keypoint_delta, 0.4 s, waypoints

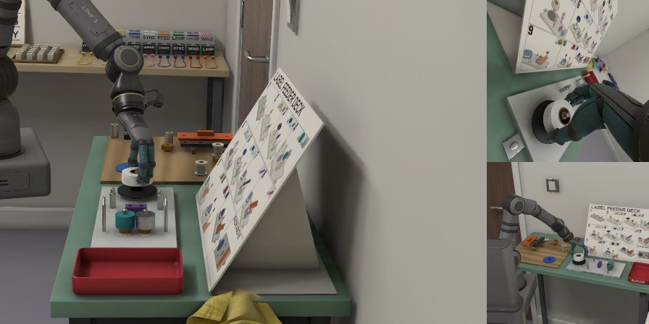R -176 483 1464, -9 99 -6, 44 -1 -90, 51, tips 13 4 105, 20 68 106, 6 68 105. Base. Camera 541, 1 29 96, 100 -5 0

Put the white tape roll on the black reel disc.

R499516501508500485496500511t501510500i499494500m500496499 B500500500
